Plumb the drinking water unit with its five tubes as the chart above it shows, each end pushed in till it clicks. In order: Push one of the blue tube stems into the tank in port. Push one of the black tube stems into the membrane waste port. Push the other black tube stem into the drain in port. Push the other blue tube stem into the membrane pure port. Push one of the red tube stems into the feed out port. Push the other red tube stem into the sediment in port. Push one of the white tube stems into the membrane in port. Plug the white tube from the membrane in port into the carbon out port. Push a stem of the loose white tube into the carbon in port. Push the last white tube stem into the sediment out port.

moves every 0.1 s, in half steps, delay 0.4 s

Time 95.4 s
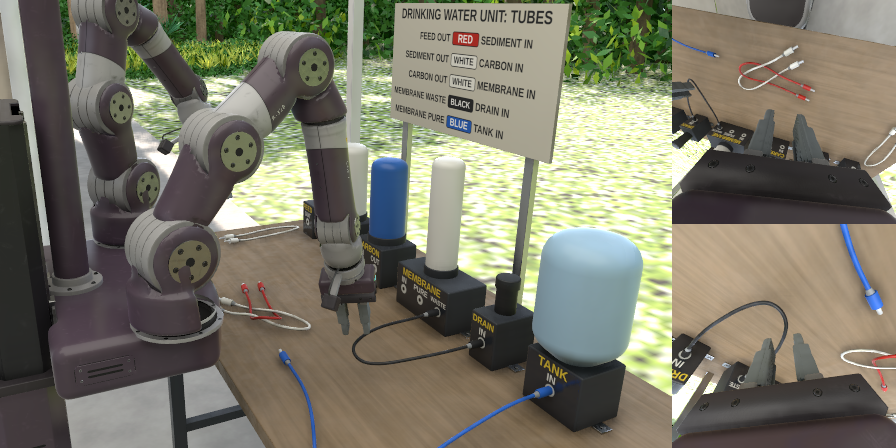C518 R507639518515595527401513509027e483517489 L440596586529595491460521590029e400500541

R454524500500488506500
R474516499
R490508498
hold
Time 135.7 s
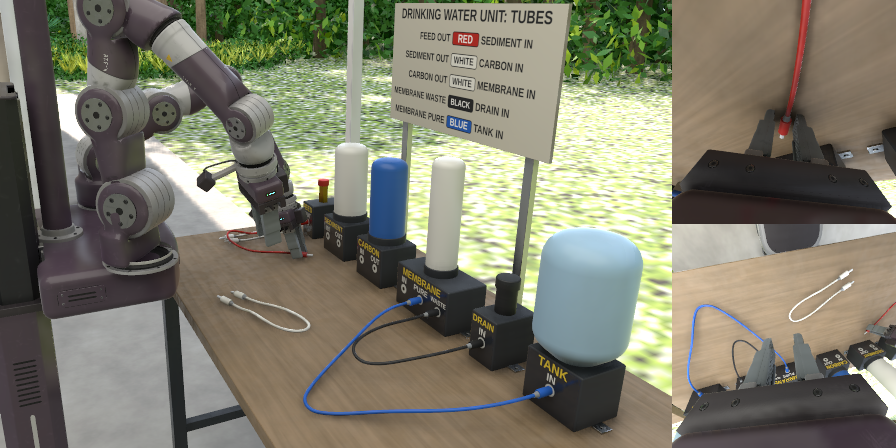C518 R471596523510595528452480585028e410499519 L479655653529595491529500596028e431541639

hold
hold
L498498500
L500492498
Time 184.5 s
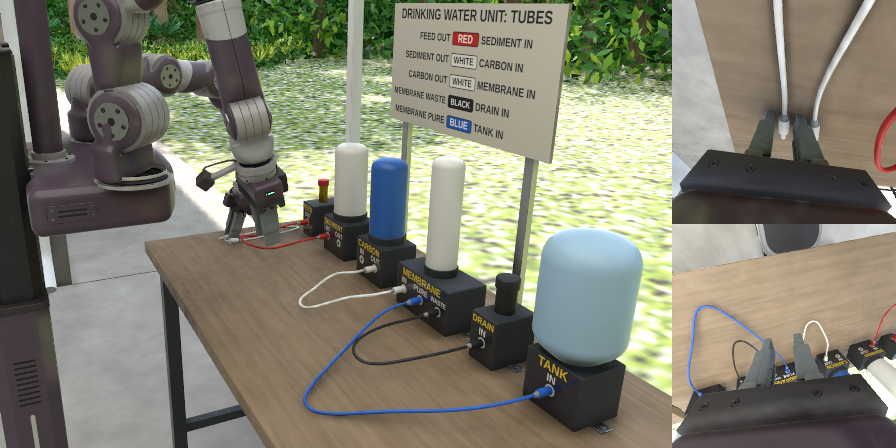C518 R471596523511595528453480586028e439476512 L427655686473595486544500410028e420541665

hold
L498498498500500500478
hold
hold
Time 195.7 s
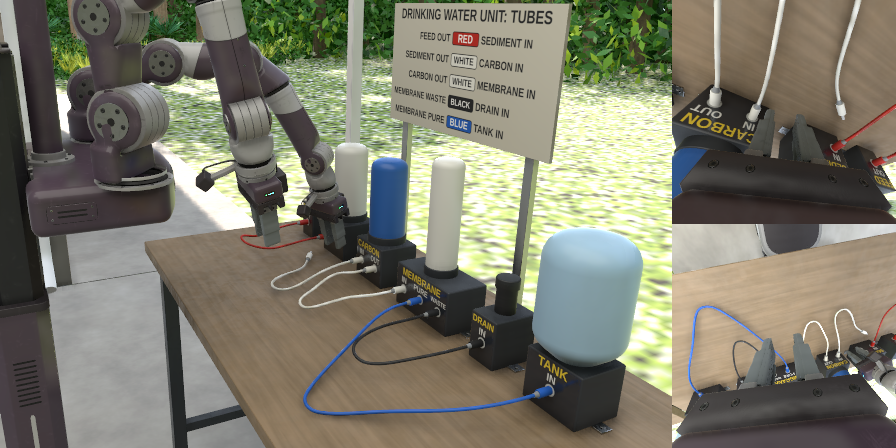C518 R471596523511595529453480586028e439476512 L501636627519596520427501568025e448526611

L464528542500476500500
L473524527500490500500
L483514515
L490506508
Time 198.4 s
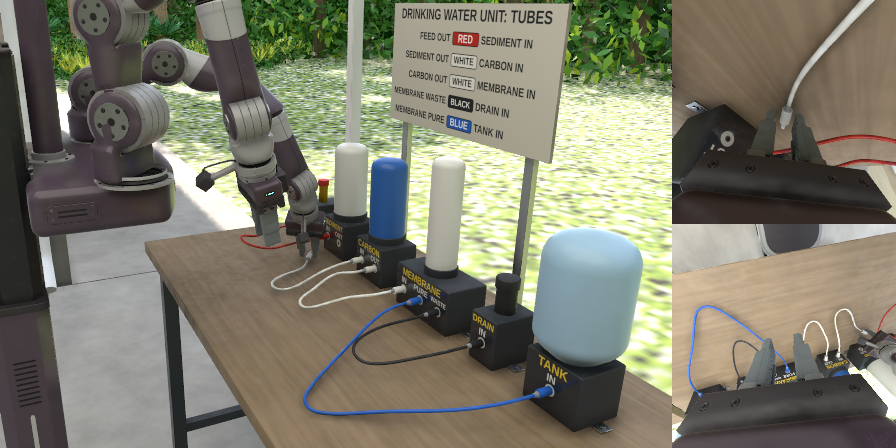C518 R471596523511595529453480586028e439476512 L485651647508590543402500518025e445539616

L498510500
L498508500
L498498500
hold
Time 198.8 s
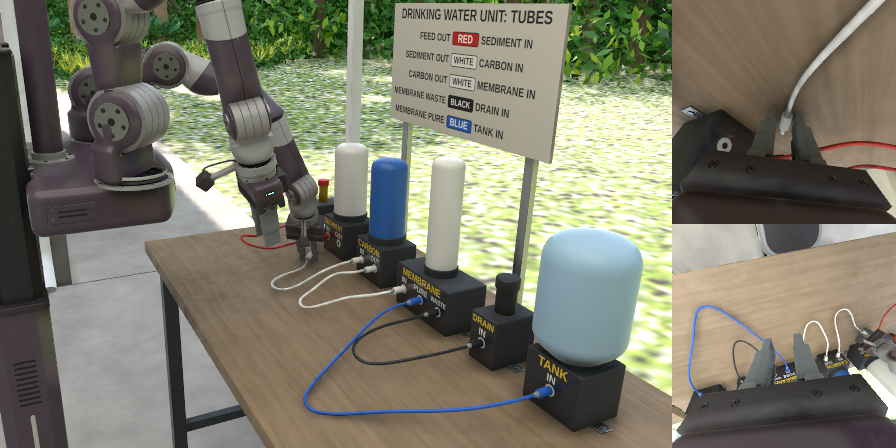C518 R471596523511595529453480586028e439476512 L485653647508590543402500518025e445542616

hold
hold
hold
hold
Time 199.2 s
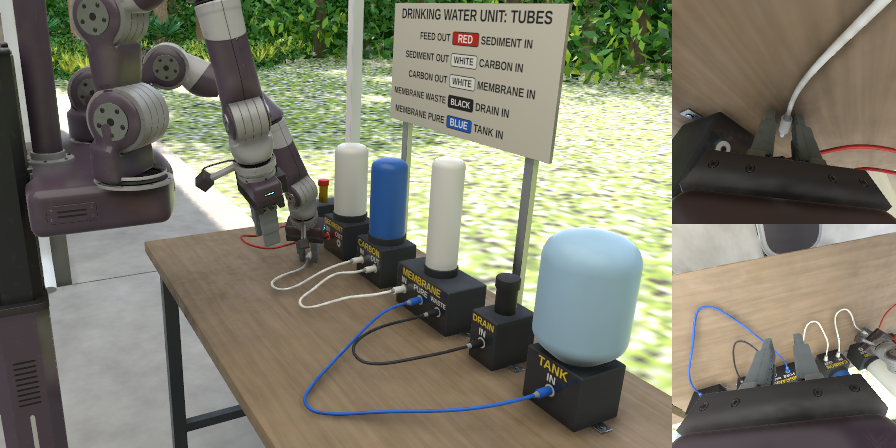C518 R471596523511595529453480586028e439476512 L485654647508590543402500518025e445543616

L498498500500500500497
hold
L496498498500500500478
hold
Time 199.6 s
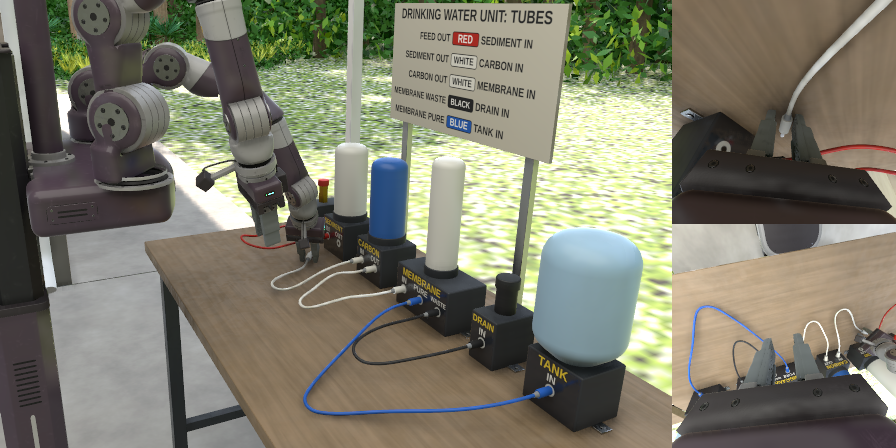C518 R471596523511595529453480586028e439476512 L485654647508590543402500518025e445543616

L498498498
hold
hold
L500492496
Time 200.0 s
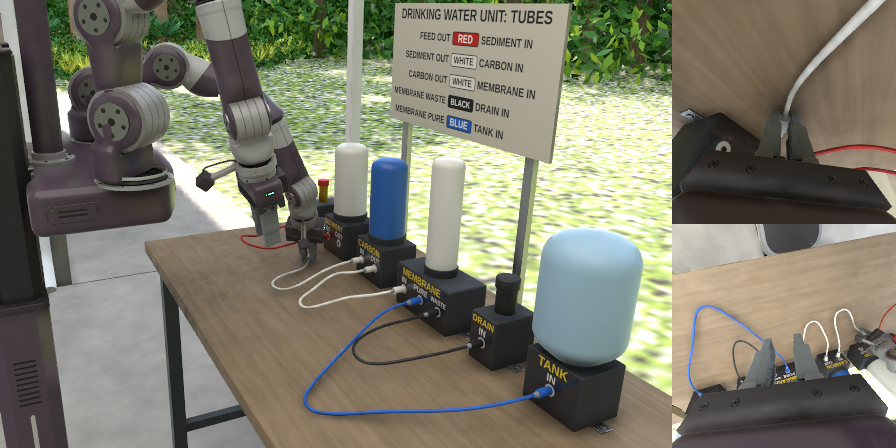C518 R471596523511595529453480586028e439476512 L485654647508590543402500518014e445543615

L502482492
L505468484500502500500
L507456474500504500500
L512452466498514500500
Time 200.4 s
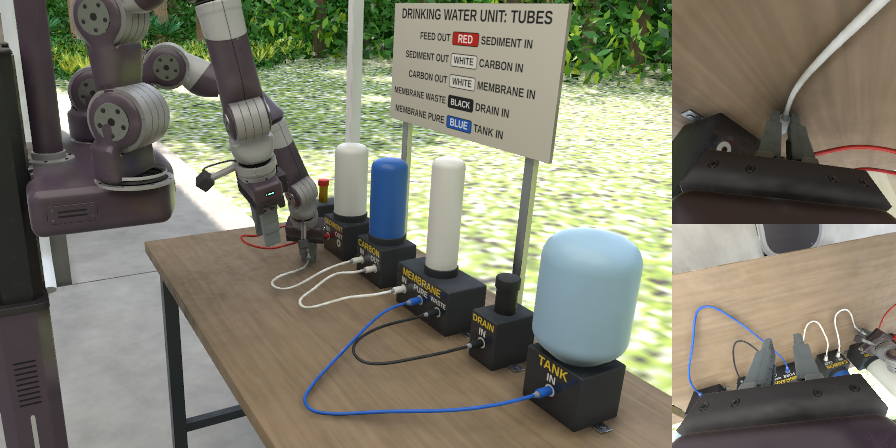C518 R471596523511595529453480586028e439476512 L485654646508590543402500518013e445543615

L514454461496526502500
L516462457492542504500
L518472453490558506500
L516480451488568505500
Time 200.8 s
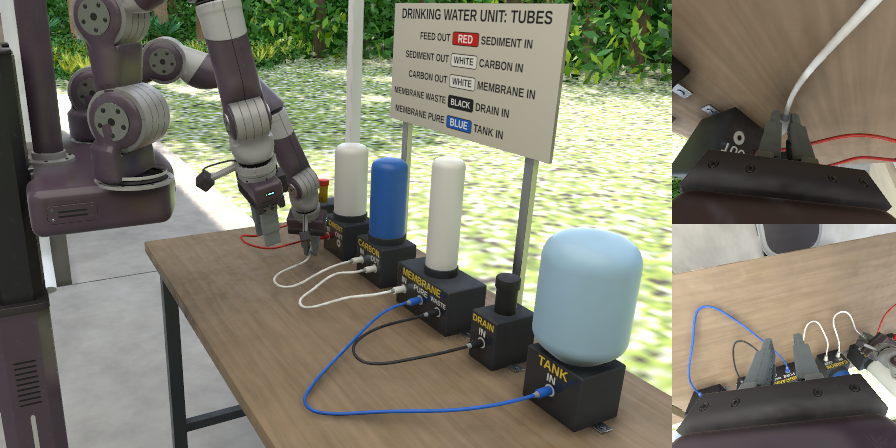C518 R471596523511595528453480586028e439476512 L487647642510590543402501521013e445537613

L516484453488570507500
L518488463490566508500
L519492477494558508500
L520498497496542504500
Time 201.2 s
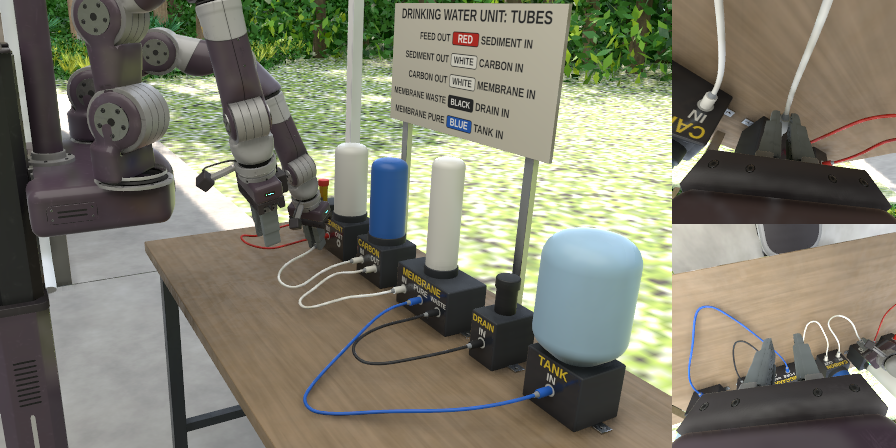C518 R471596523511595529453480586028e439476512 L491639632520592532416500554013e444528610

L519502513496526502500
L517504519
L511502519500504500500
L503500512
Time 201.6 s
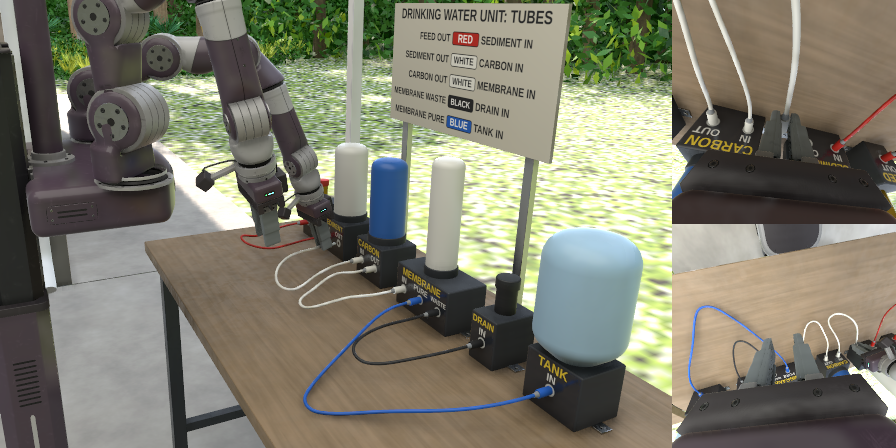C518 R471596523511595529453480586028e439476512 L496637625525595516448499586013e446523611

hold
L498498500
hold
hold
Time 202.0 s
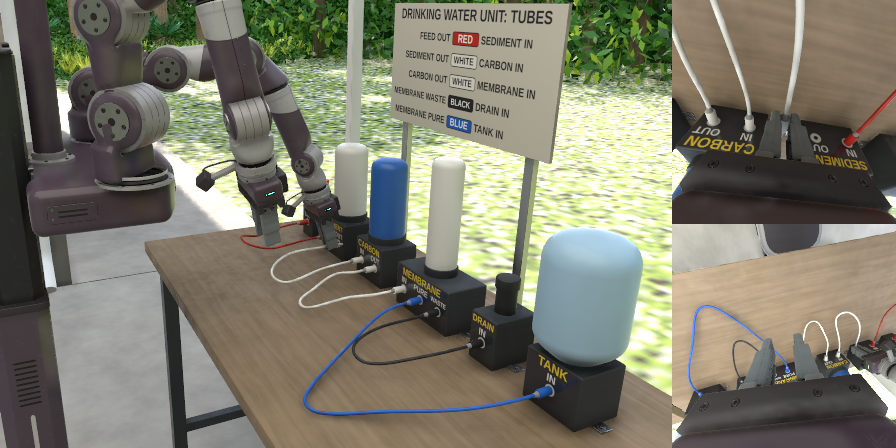C518 R471596523511595528453480586028e439476512 L499638629526596513456500590013e448524615

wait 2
L494500508
L491504518
L486512533
L482516545
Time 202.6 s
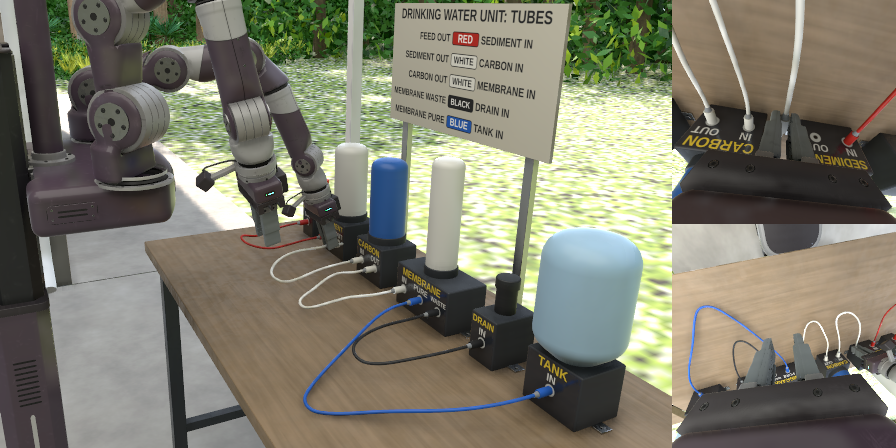C518 R471596523511595529453480586028e439476512 L499639629526596513456500590013e448525615

L482518551
L482518551
L488514545
L496508536
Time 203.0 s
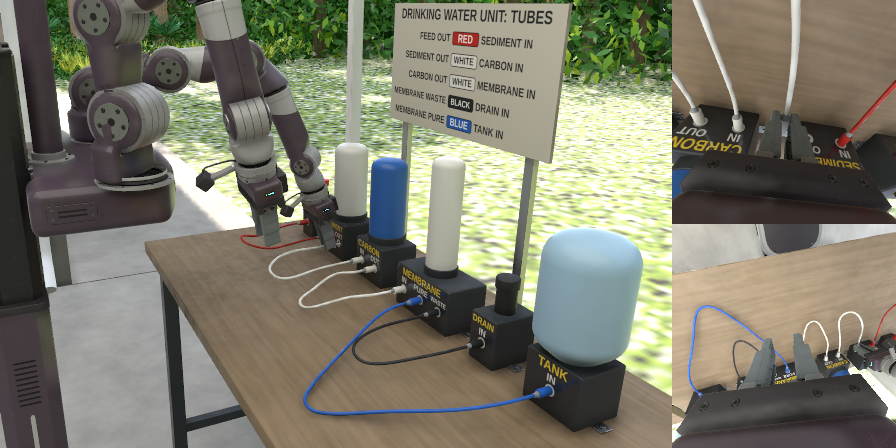C518 R471596523511595529453480586028e439476512 L497641634526596513456500590013e448526618

L501504522
L506500510
hold
hold
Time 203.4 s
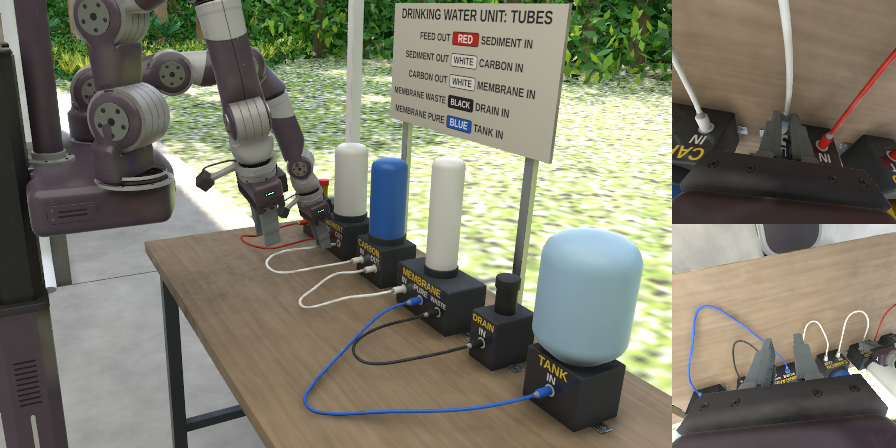C518 R471596523511595529453480586028e439476512 L495644644526596512456500590013e447529626

hold
hold
hold
L496498500
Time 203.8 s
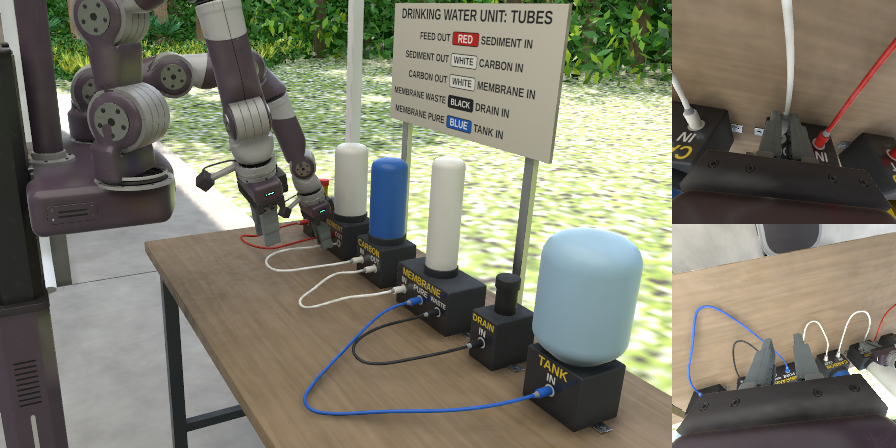C518 R471596523511595529453480586028e439476512 L496645646526596513456500590013e446531628

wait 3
L498498500
L504498502
L508498502
L508498504
L508498504
L508498504
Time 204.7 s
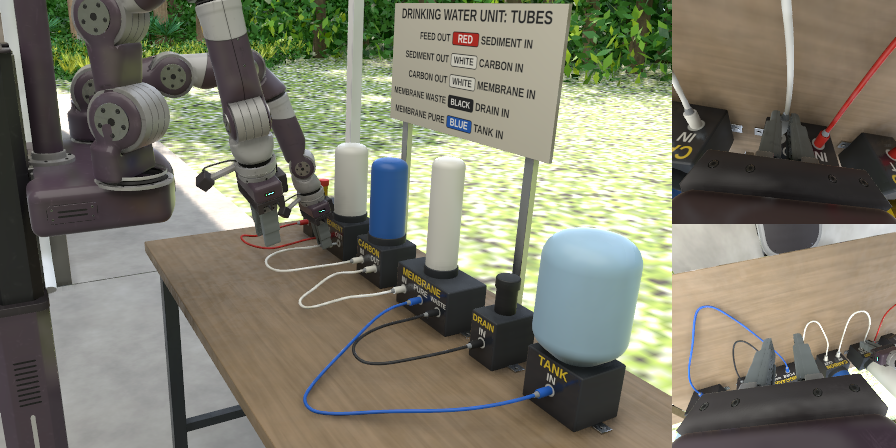C518 R471596523511595528453480586028e439476512 L496645647526596513456500590013e446531628

L510498504
L512498507
L514500507
L514500507
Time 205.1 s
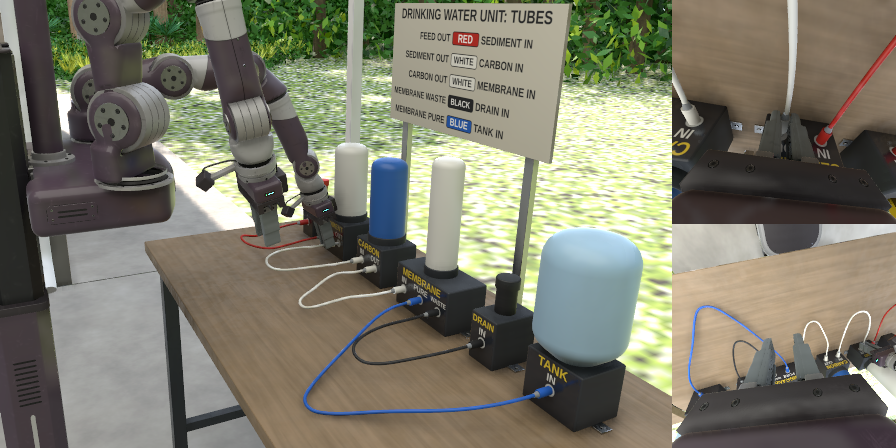C518 R471596523511595529453480586028e439476512 L497645647525596513455500590013e446532628

L516498509502500496500
L518498511
L522498511
L525498513502502494500
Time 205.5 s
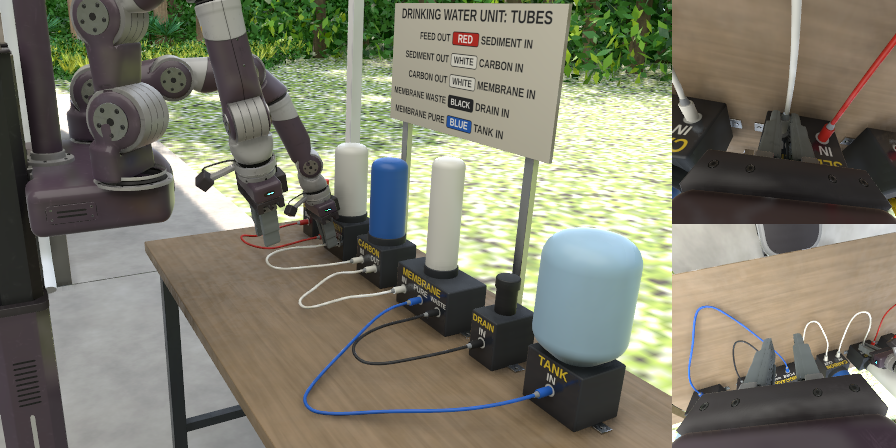C518 R471596523511595529453480586028e439476512 L499645648525596512455500589013e446533628

L527496513
L525494513502500494500
L502500502500500500500
hold
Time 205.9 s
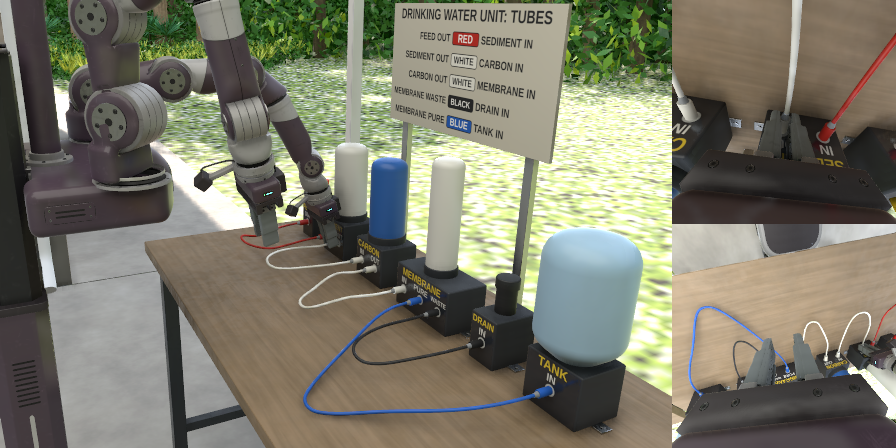C518 R470596522511595529453480586028e439476512 L500645649525596513455500589014e447535628

hold
hold
hold
L498498500500500500500
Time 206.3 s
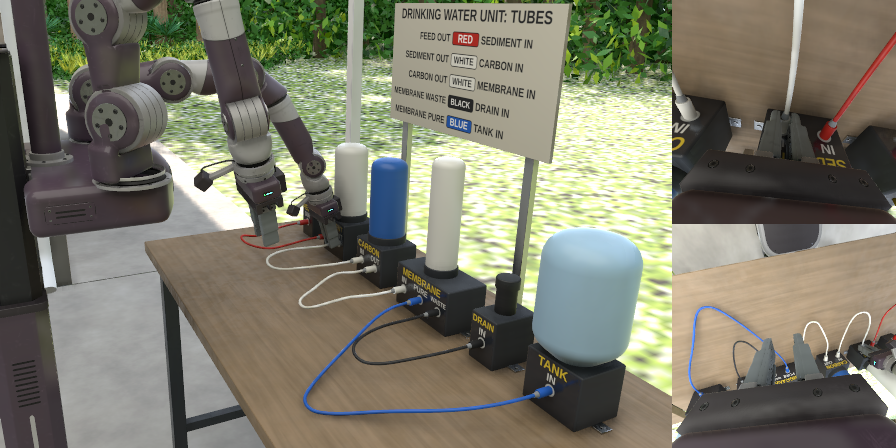C518 R471596523511595529453480586028e439476512 L500645649524596513456500590014e447535628

hold
hold
hold
hold
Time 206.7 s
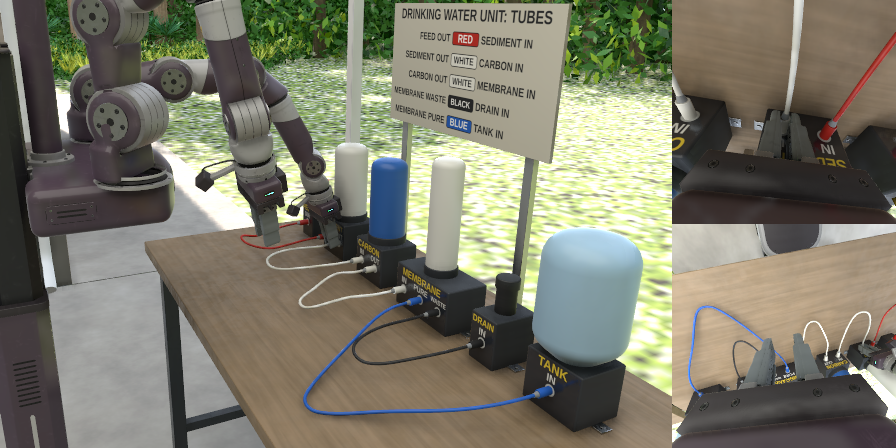C518 R471596523511595529453480586028e439476512 L500645649524596513456499590014e447535628

L500500500
L500500502
L502500502500502500509
hold
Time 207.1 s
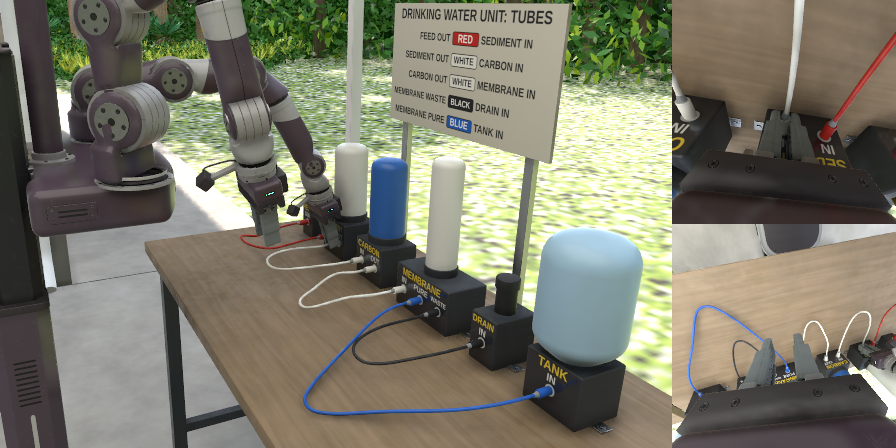C518 R471596523511595528453480586028e439476512 L500645649524596513456499590014e447535628

L502500502500500498510
hold
hold
hold
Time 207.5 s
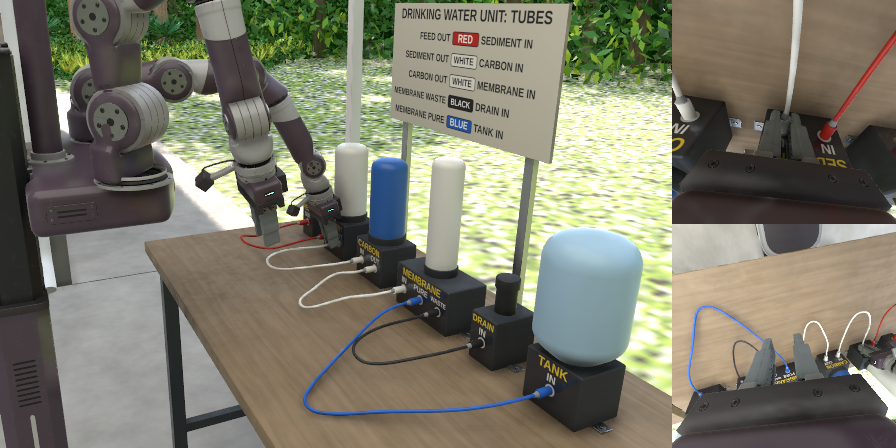C518 R471596523511595529453480586028e439476512 L500645649524596512456499590014e447535628

L494490498500500500504
L488482495
L476468491
L463452486
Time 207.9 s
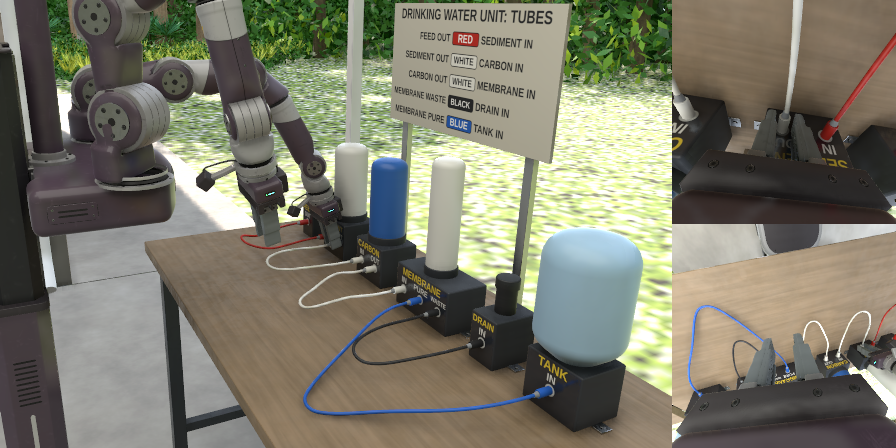C518 R471596523511595528453480586028e439476512 L501646649525596512456500590024e447535628

L445442485496500504500
L427440487494500506500
L408442492490500510500
L392444497487502513500
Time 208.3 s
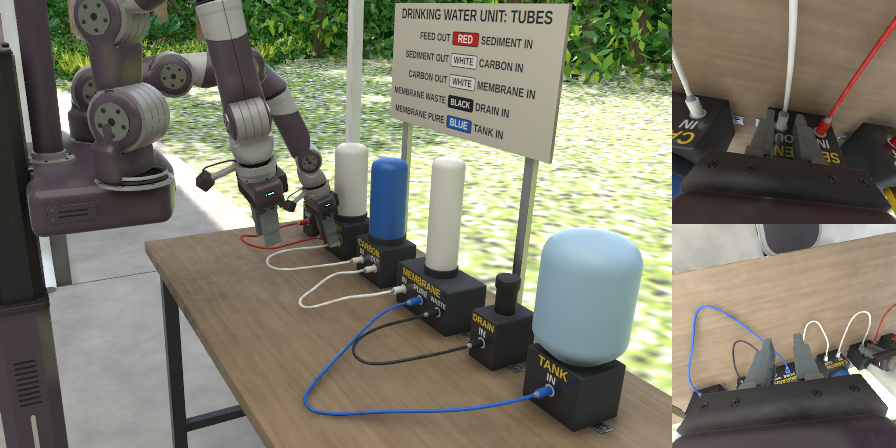C518 R471596523511595528453480586028e439476512 L498640648525596513456500590028e446530628

L384446499485502515500
L378450498483500515500
L378450498483500511500
L378450500486502507500
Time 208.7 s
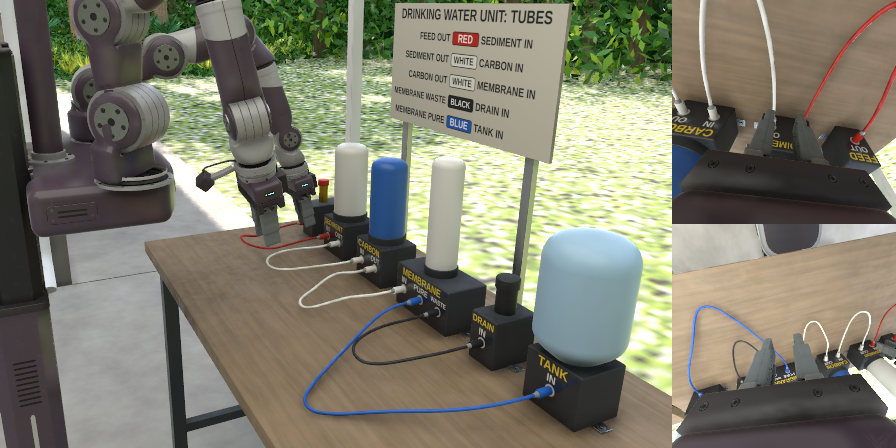C518 R471596523511595529453480586028e439476512 L481628645521598507456503590028e441512629

L378450500490502502500
L380450499494500496500
L382450499496500490500
L382450499497502488500e388456491
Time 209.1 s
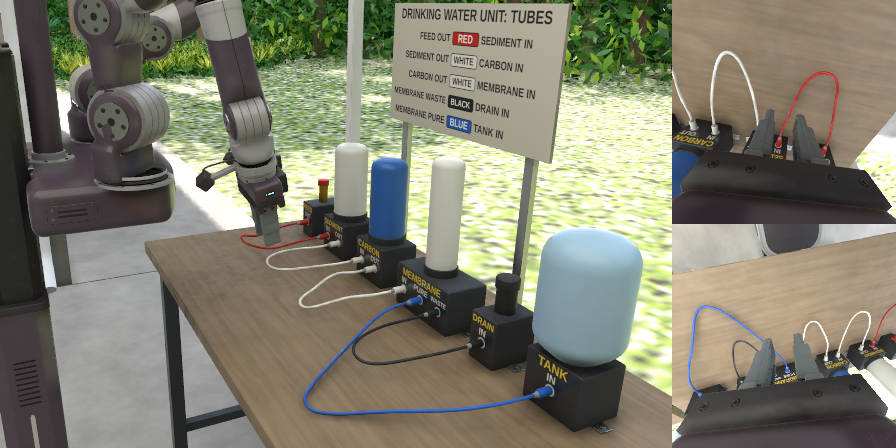C518 R471596523511595529453480586028e439476512 L456616645514599496457509590028e428497634

L392454499497502488500
L406460500499500488500
L428468499498500490500
L452478498
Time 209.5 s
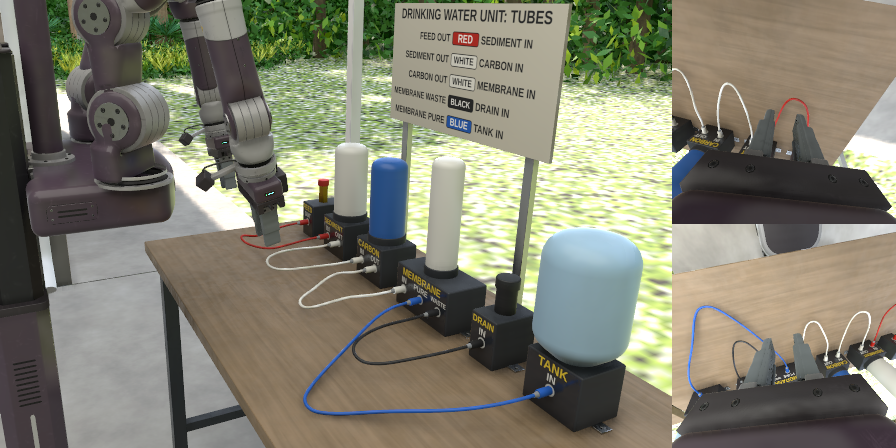C518 R471596523511595529453480586028e439476512 L431605646520598492458516590028e407485635

L472490499500502500500
L490498500500502500500
L498500500
hold
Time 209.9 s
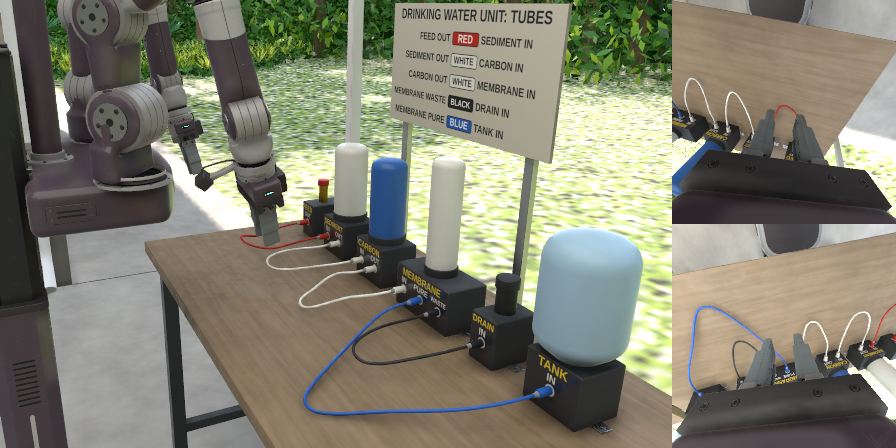C518 R471596523511595529453480586028e439476512 L413597646529595492460520590028e386478631

hold
hold
L500498500
hold
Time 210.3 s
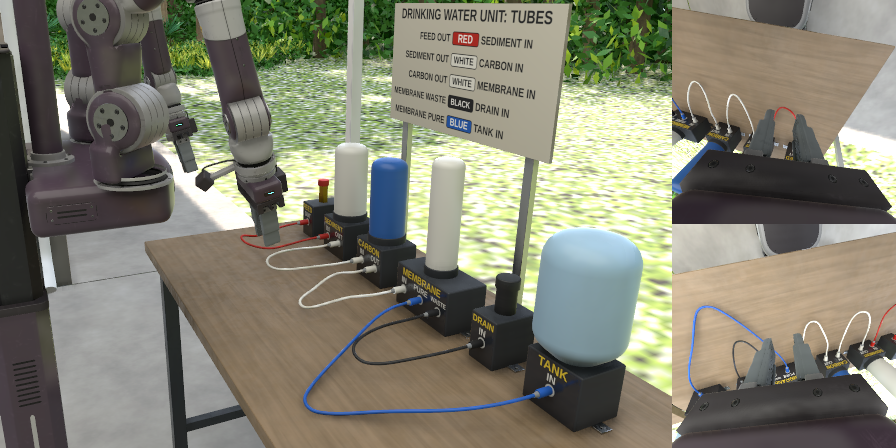C518 R471596523511595528453480586028e439476512 L410596646529595491461520590028e383476630

hold
L500500500
hold
hold
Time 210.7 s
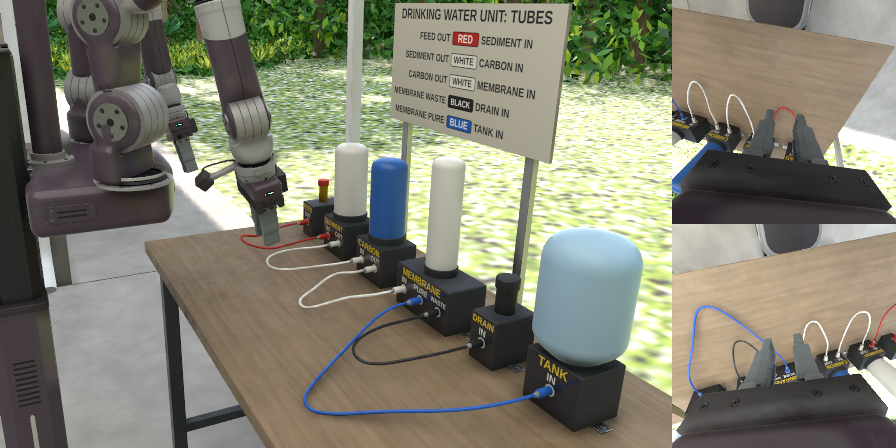C518 R471596523511595528453480586028e439476512 L410596646529595491461520590028e384476630

L500498500
hold
hold
hold
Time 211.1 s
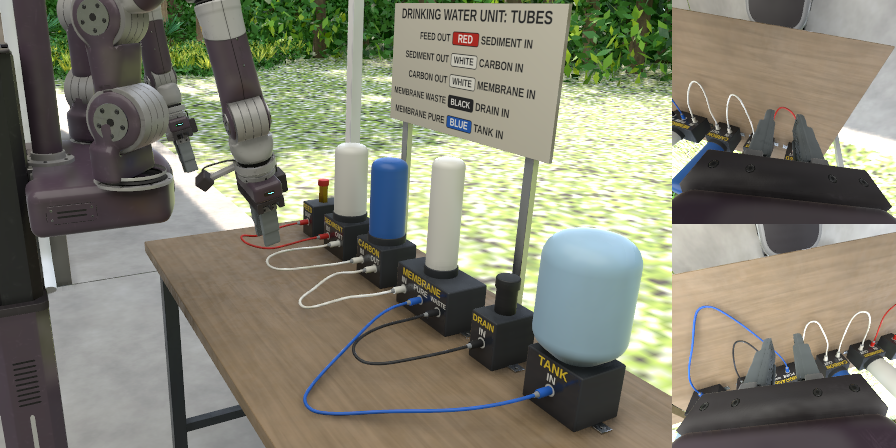C518 R471596523511595528453480586028e439476512 L410596646529595491461520590028e384476630

done
